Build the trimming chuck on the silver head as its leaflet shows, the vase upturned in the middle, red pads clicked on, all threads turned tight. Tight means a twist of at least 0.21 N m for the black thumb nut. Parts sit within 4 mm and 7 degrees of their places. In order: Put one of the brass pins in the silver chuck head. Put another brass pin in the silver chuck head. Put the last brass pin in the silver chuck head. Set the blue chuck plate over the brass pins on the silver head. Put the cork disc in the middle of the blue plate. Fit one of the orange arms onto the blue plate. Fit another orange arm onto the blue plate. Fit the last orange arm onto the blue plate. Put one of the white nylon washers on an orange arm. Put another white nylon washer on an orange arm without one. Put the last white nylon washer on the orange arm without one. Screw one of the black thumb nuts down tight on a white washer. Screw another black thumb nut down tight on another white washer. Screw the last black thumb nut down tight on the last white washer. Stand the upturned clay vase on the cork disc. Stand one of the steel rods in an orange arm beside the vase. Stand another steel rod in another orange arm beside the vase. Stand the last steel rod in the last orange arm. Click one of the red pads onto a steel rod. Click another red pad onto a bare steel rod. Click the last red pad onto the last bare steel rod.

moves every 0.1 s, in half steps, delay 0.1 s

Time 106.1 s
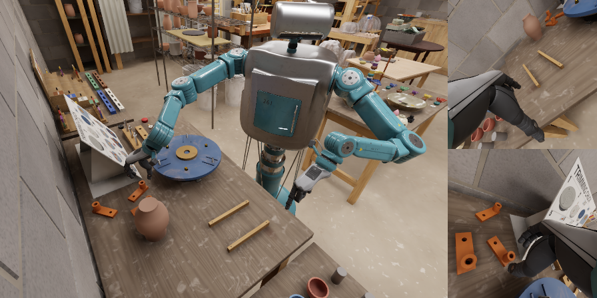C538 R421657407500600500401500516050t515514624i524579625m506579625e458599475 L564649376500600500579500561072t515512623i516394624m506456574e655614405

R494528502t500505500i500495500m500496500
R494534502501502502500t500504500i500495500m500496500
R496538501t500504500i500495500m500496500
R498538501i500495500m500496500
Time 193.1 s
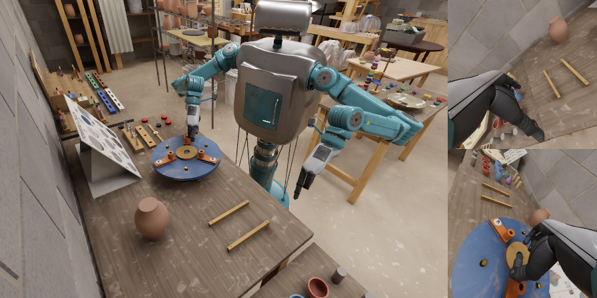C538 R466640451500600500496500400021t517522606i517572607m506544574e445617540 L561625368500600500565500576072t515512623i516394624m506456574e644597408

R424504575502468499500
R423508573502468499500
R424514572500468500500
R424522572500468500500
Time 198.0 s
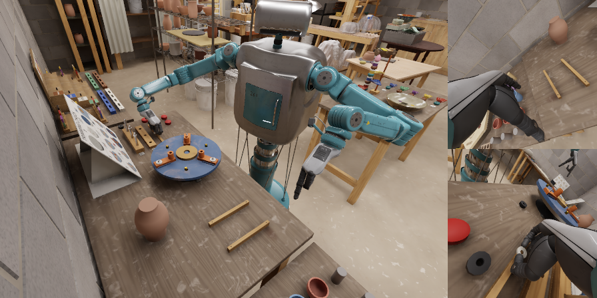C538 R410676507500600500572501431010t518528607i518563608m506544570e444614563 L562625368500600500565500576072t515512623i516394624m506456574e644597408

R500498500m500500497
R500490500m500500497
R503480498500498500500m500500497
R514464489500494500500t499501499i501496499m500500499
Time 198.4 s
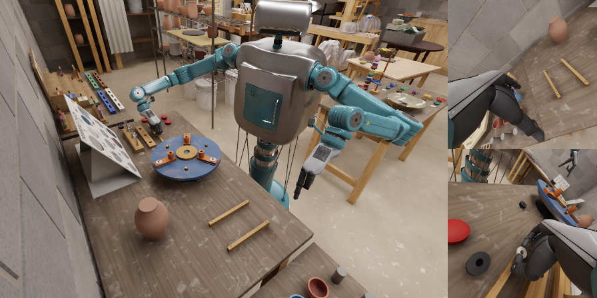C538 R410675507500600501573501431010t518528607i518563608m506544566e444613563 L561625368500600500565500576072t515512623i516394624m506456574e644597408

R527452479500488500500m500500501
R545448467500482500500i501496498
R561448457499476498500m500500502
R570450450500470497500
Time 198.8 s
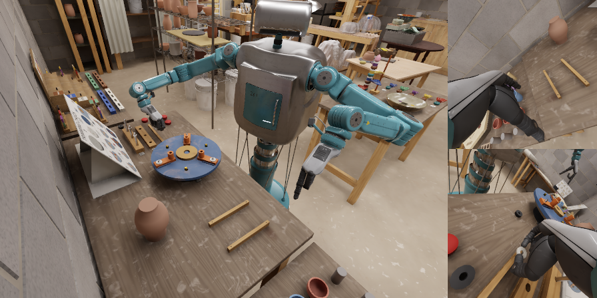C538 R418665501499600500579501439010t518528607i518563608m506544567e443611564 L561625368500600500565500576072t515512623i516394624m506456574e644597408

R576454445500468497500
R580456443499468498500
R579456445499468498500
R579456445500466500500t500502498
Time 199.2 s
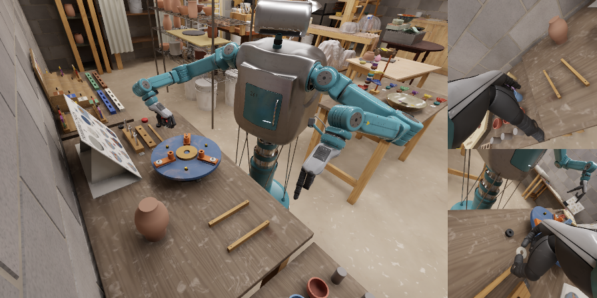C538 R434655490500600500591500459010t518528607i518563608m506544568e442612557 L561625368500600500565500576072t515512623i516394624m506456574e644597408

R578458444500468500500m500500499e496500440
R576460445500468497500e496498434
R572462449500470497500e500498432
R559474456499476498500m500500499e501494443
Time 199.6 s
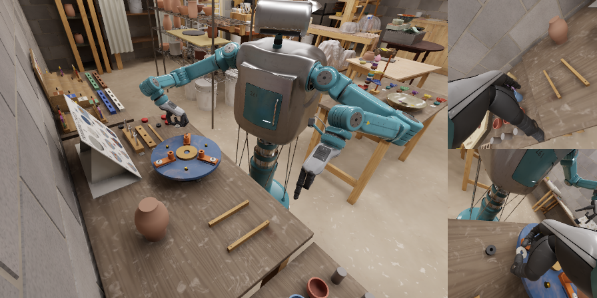C538 R450646479500600500598500482010t518528607i518563608m506544567e442612544 L562625368500600500565500576072t515512623i516394624m506456574e644597408

R545486467500482500500e498488458
R528496481500488500500e499490476
R514502489
R505504496499498498500
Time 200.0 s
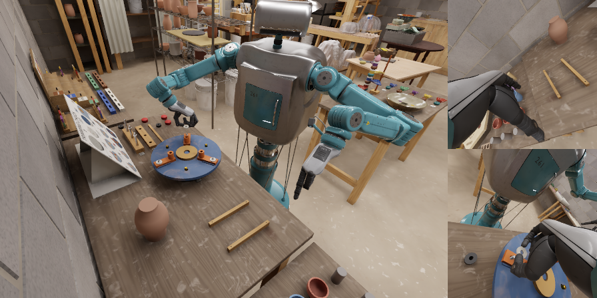C538 R458643472500600500600500494010t518528607i518563608m506544566e442611537 L561625368500600500565500576072t515512623i516394624m506456574e644597408

hold
hold
hold
hold
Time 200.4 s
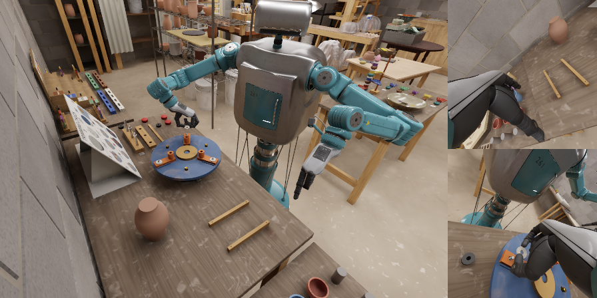C538 R459644472500600500600500494010t518528607i518563608m506544566e442611537 L562625368500600500565500576072t515512623i516394624m506456574e644597408

hold
R500504500
R500506500
R497508500
R497510500
R497512500
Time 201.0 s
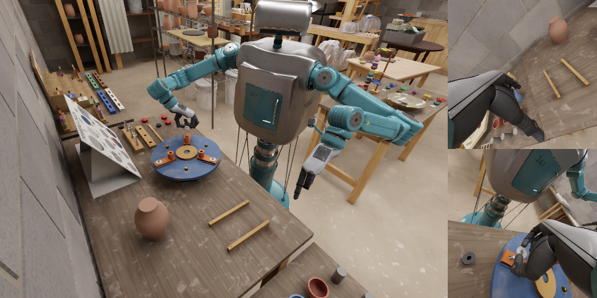C538 R458645472500600500600500494010t518528607i518563608m506544566e442612538 L562625368500600500565500576072t515512623i516394624m506456574e644597408

R498512501
R498510501
R498510501
R497512500
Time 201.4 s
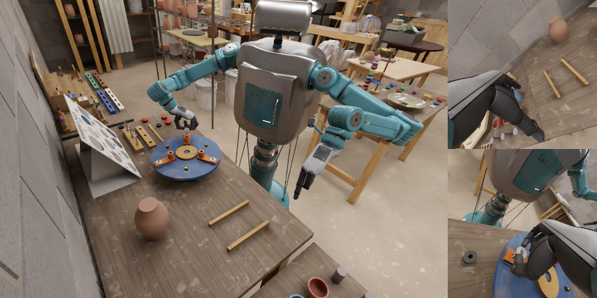C538 R458647472500600500600500494010t518528607i518563608m506544566e442612538 L561625368500600500565500576072t515512623i516394624m506456574e644597408

R498512501
R500510500
R500510500
R500510500
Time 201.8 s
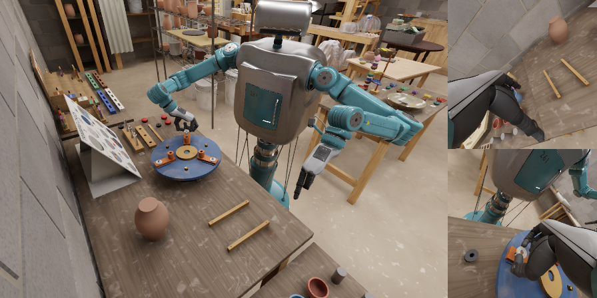C538 R458650472500600500600500494010t518528607i518563608m506544566e443613538 L561625368500600500565500576072t515512623i516394624m506456574e644597408

R500512500
R500512500
R500512500
R500510500
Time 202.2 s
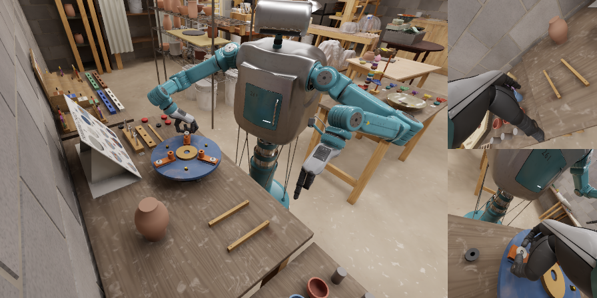C538 R458652472500600500600500494010t518528607i518563608m506544566e443614538 L561625368500600500565500576072t515512623i516394624m506456574e644597408

R500510500
R500508500
hold
hold
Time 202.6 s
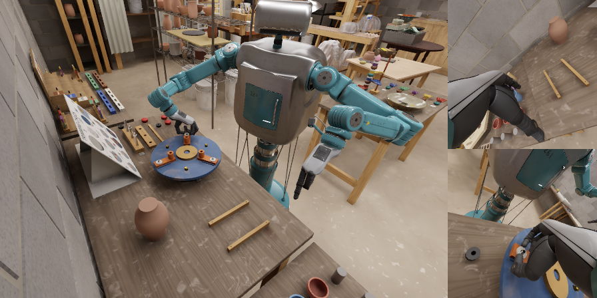C538 R458654472500600500600500494010t518528607i518563608m506544566e444615538 L561625368500600500565500576072t515512623i516394624m506456574e644597408

R500500500
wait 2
Rt499501500i500498499
Rt499500500i500499500
Rt500499500i500501500
Rt500498500i500502500
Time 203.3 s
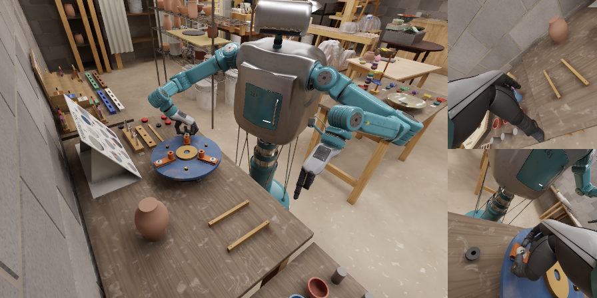C538 R458654472500600500600500494010t517528607i518563608m506544566e444615538 L561625368500600500565500576072t515512623i516394624m506456574e644597408

Rt500497500i500503500
Rt499494500i499508500m500500503
Rt499494500i499508499m500500505
Rm500500506
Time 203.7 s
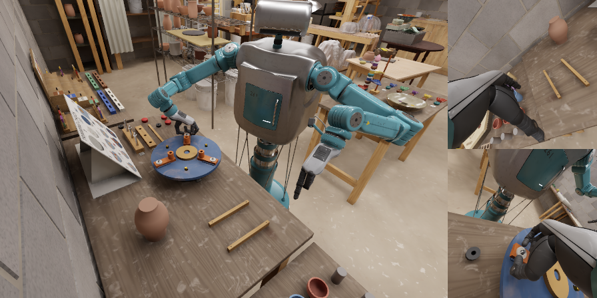C538 R458654472500600500600500494018t517523607i517569608m506544568e444615538 L561625368500600500565500576072t515512623i516394624m506456574e644597408

Rm500500505
Rt500500499
hold
hold
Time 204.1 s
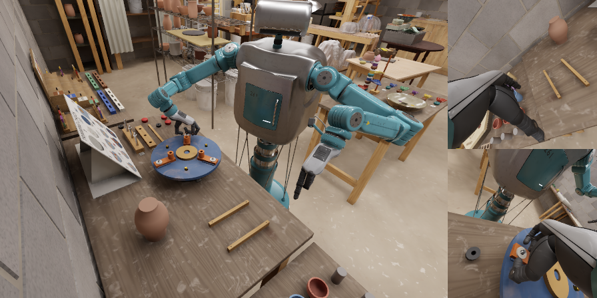C538 R458654472500600500600500494022t517521606i517573607m506544574e444615538 L561625368500600500565500576072t515512623i516394624m506456574e644597408

R500486500
R500470500
R500464500
R500468500
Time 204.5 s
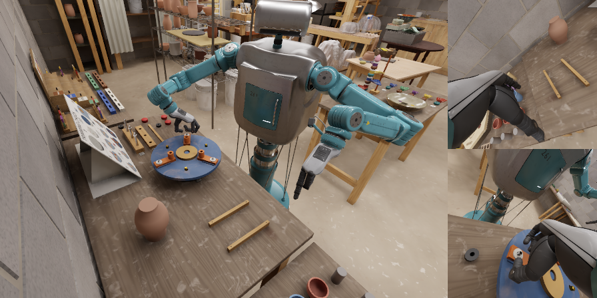C538 R458649472500600500600500494022t517521606i517573607m506544574e443613538 L562625368500600500565500576072t515512623i516394624m506456574e644597408

R500480500
R500492500
hold
hold
hold
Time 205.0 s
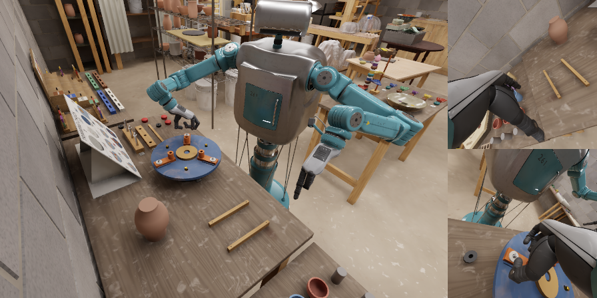C538 R458647472500600500600500494022t517521606i517573607m506544574e442612538 L561625368500600500565500576072t515512623i516394624m506456574e644597408

Rt500498504i499504506m500500505
Rt501490514i501514515m499504523
Rt501479517i501525516m498527543
Rt499472512i507525510m498552544
Rt501479504i506517502m499555526
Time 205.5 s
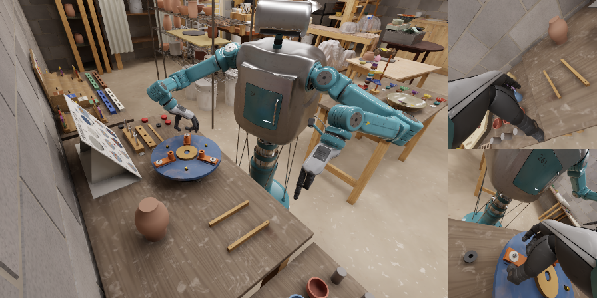C538 R458647472500600500600500494068t517500624i518599625m504568618e442612538 L561625368500600500565500576072t515512623i516394624m506456574e644597408

Rt498488499i505507499m502534506
Rt498495499m502517500
hold
Rm501504500
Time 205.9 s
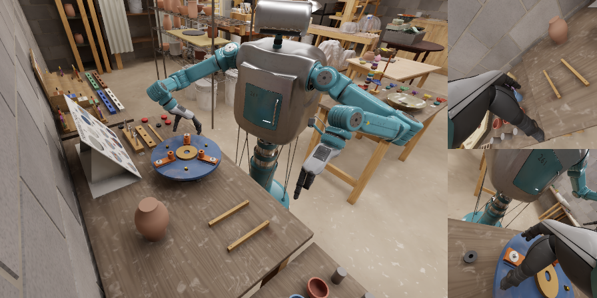C538 R458647472500600500600500494096t515488623i523602626m506605626e442612538 L561625368500600500565500576072t515512623i516394624m506456574e644597408

R500498500t500502501i501500500m501497500
R498490501t500508502i501494500m500490500
R495482504t500513501i501491500m500488500
R487478516500502500500t500513501i500492499m500488500
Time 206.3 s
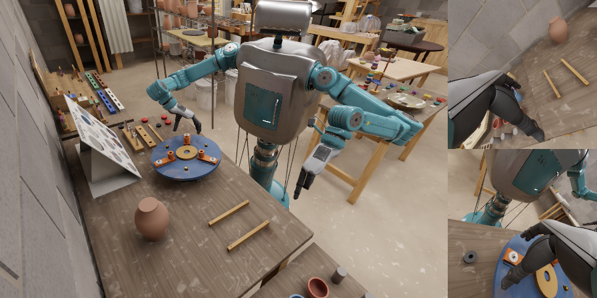C538 R458645473500600500600500494086t515495625i524595626m506597625e442611538 L561625368500600500565500576072t515512623i516394624m506456574e644597408

R475478527500506500500i500492499m500488500
R461490544500508500500t500507499i500490500m500489500
R446504558500510500500t500509500i500496500m500495500
R438518569500512500500t500503500i500495500m500496500
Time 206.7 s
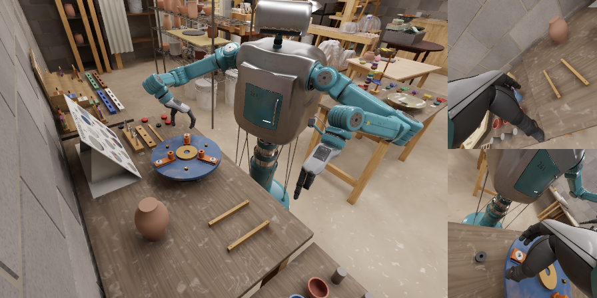C538 R450643481500600500599500489062t515507625i524585626m506584625e441609547 L561625368500600500565500576072t515512623i516394624m506456574e644597408

R433524573500514500500t500503500m500498500
R433528576500514500500t500499500i500500499m500499500e500482568
R431526574500514500500t500504500i500499500m500498500
R433526576503514500500t500501500m500499500
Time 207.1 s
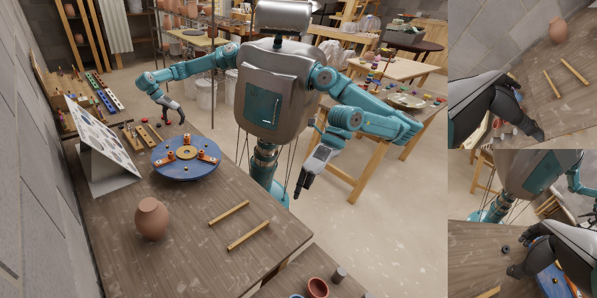C538 R435648497500600499598499479059t515509625i524583625m506582626e441606561 L562625368500600500565500576072t515512623i516394624m506456574e644597408

R431526574501514502500i500498501
R431528574501514502500t500505499i500496500m500497499
R433528573500514500500t500501500i500500499m500501500
R434528572500514500500i500501500
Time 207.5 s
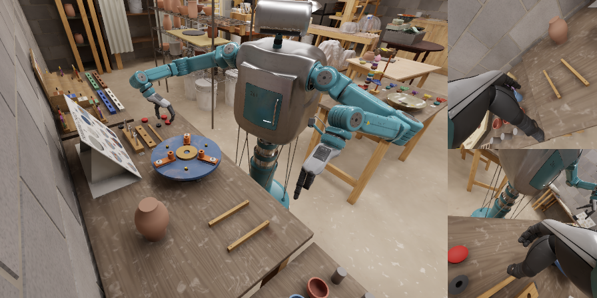C538 R421654513501600500595499468052t515513624i524580625m506580625e442604569 L562625368500600500565500576072t515512623i516394624m506456574e644597408

R438528569501512502500t500498500
R447528559501510502500
R461526544501508502500
R476520524
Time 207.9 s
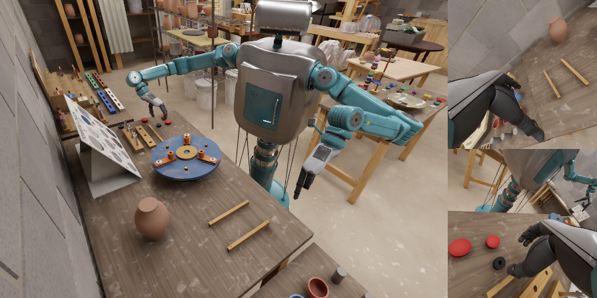C538 R410660525501600500592499461056t515511624i524582626m506582626e442604570 L561625368500600500565500576072t515512623i516394624m506456574e644597408

R490512510
R497506502
R498504501
R498504501
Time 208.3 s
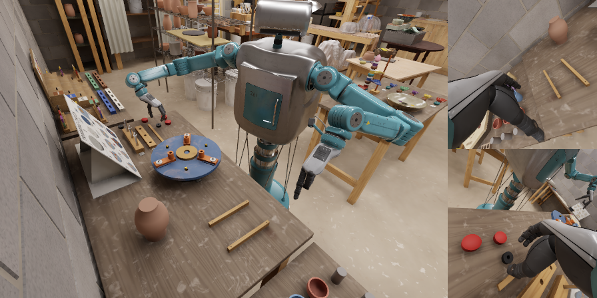C538 R408661527500600500592500461056t515511624i524582626m506582626e442604570 L562625368500600500565500576072t515512623i516394624m506456574e644597408

R500502500500502500500
hold
R500500500
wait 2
R500506500t500503500i500498500m500497500
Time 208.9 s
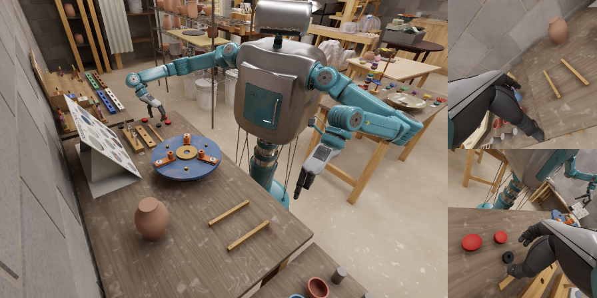C538 R408662527500600500592500460056t515511624i524582626m506582626e442604570 L561625368500600500565500576072t515512623i516394624m506456574e644597408

R503516500t500506500i500496500m500495500
R504528502i500495500m500495500
R504536502t500505500i500495500m500495500
R503538500t500504500i500494500m500495500
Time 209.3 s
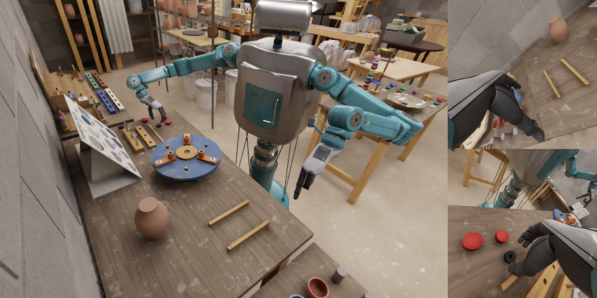C538 R409666527500600500592500460046t515516624i524578626m506578626e443606569 L561625368500600500565500576072t515512623i516394624m506456574e644597408

R500536500t500504500i500494500m500495500
R500528500t500504500i500494500m500495500
R500518500t500504500i500494500m500495500
Rt500504500i500493500m500495500
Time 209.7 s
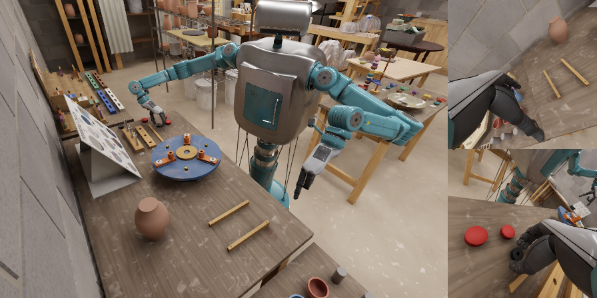C538 R409673527500600500592500460035t515521624i524571626m506571626e443609567 L561625368500600500565500576072t515512623i516394624m506456574e644597408

R500502500t500504500i500493500m500494500
Rt500504500i500493500m500495500
Rt500505500i500493500m500494500
Rt499500500i500499500m500494500
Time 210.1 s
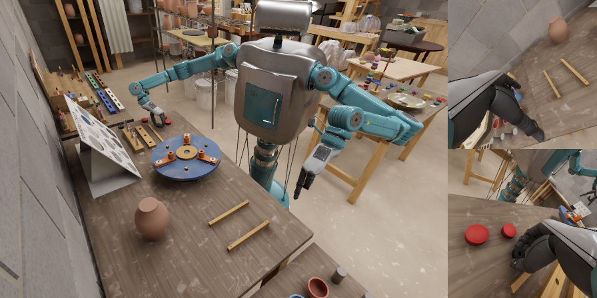C538 R409673527500600500592500460025t515524625i524563626m506565626e443609567 L562625368500600500565500576072t515512623i516394624m506456574e644597408

Rt500504499i499496499m500498499
Rt501510498i499495498m500498498
Rt501515497i499493498m500497498
Rt501511497i499495498
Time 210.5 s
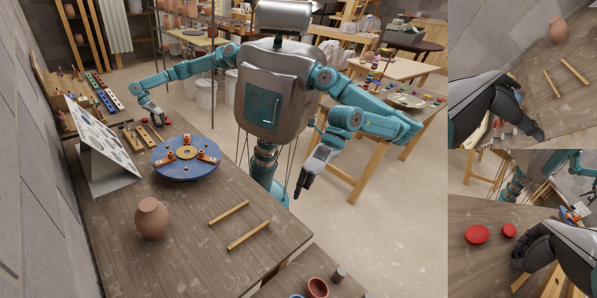C538 R409673527500600500592500460023t515524625i524562626m506564625e443609567 L561625368500600500565500576072t515512623i516394624m506456574e644597408

R503490498t501511497i499493498m500495498
R505480493e496486511
R516468482t501511498
R528458468t501512498
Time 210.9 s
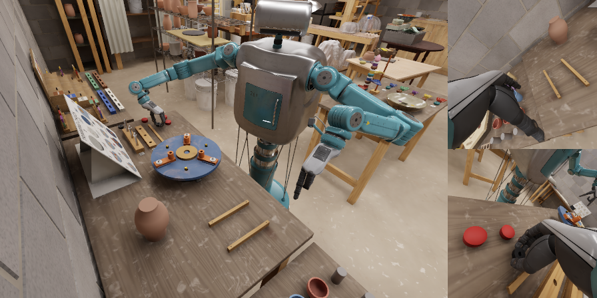C538 R410671526500600500592500460022t515525624i524561626m506564625e443607569 L561625368500600500565500576072t515512623i516394624m506456574e644597408

R544454453
R556454438t502514497i498493498m500494498
R562456431i498492498
R566458428t502515496
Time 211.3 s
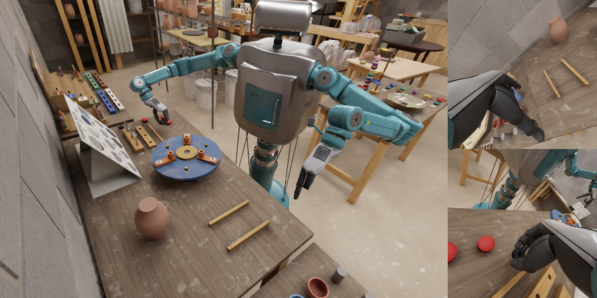C538 R420661515500600500592501460022t515525625i524561626m507564625e443605572 L562625368500600500565500576072t515512623i516394624m506456574e644597408

R567458427
R567460427
R567460427
R567460427500498500500e491506459
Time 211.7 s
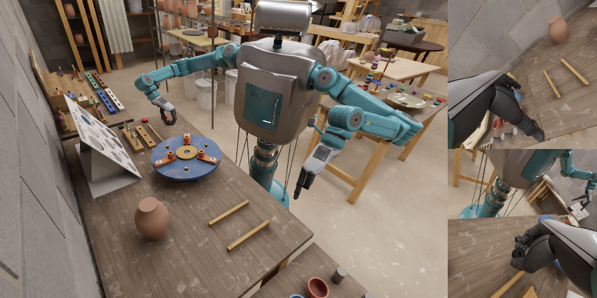C538 R434652500500600500592501460022t515526624i524561626m507564625e442607567 L562625368500600500565500576072t515512623i516394624m506456574e644597408

R567460427e492508451
R564460427e492508445
R564462429
R561466432
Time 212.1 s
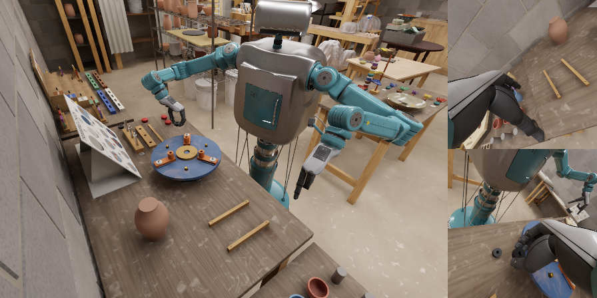C538 R448644484499600501592501461022t515526624i524562626m507564625e440608556 L562625368500600500565500576072t515512623i516394624m506456574e644597408

R552476444
R539488456
R523498474
R511502489
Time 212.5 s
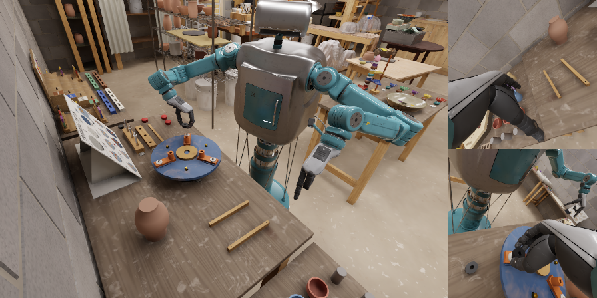C538 R458640473499600501592501461022t515526624i524562626m507564625e441610546 L562625368500600500565500576072t515512623i516394624m506456574e644597408

R505504496
hold
hold
hold
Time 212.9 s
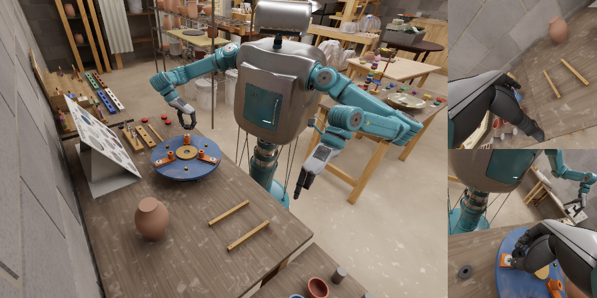C538 R459640472500600500592501461022t515526624i524562626m507564625e441610546 L561625368500600500565500576072t515512623i516394624m506456574e644597408

hold
R499504498
R499506498
R499508498
R500510500
R500512500
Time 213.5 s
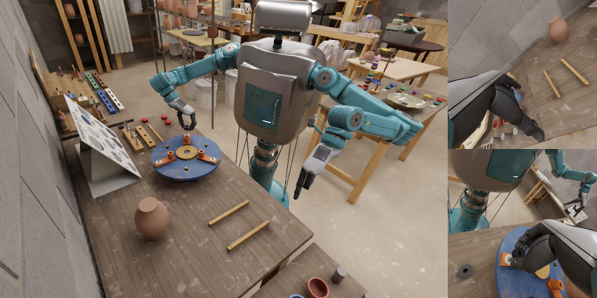C538 R459641472500600500592501461022t515526624i524562626m507564625e441611546 L562625368500600500565500576072t515512623i516394624m506456574e644597408

R499510498
R499510498
R500510500
R500510500
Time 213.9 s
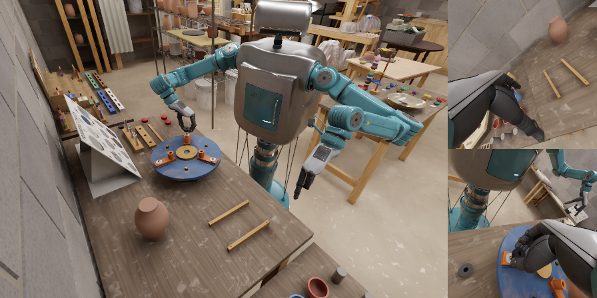C538 R458644472500600500592501461022t515526624i524562626m507564625e441612546 L561625368500600500565500576072t515512623i516394624m506456574e644597408

R500510500
R500510500
R500510500
R500510500
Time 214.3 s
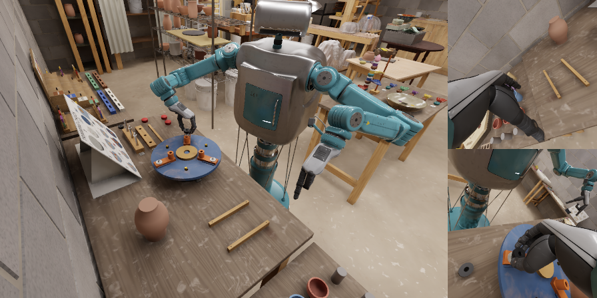C538 R458646472500600500592501461022t515526624i524562626m507564625e442612547 L561625368500600500565500576072t515512623i516394624m506456574e644597408

R500510500
R500508500
hold
R500500500
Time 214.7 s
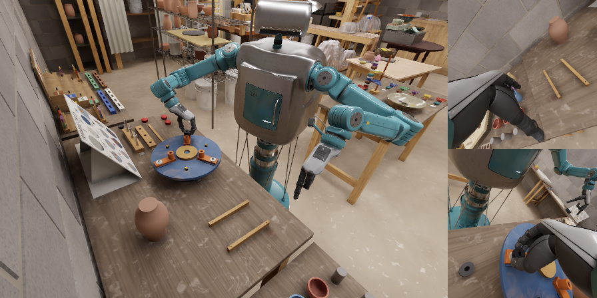C538 R458647472500600500592500461022t516525624i524561626m507563625e442613547 L562625368500600500565500576072t515512623i516394624m506456574e644597408

hold
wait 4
R500500500500514500500
R500500500499530498500
R500500500499556498500
